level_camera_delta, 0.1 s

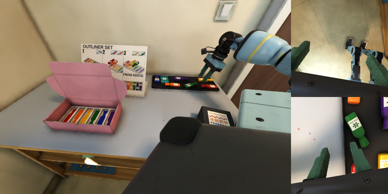R 347 317 567, -25 97 8, -8 -10 99, 41. L -389 247 -210, 0 100 0, 62 0 78, 110. Base. Head -52 40. Camera 433, 0 64 77, 100 0 0

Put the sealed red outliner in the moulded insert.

R555515521492517502500 L500500500500500500500 B500500500 E500500
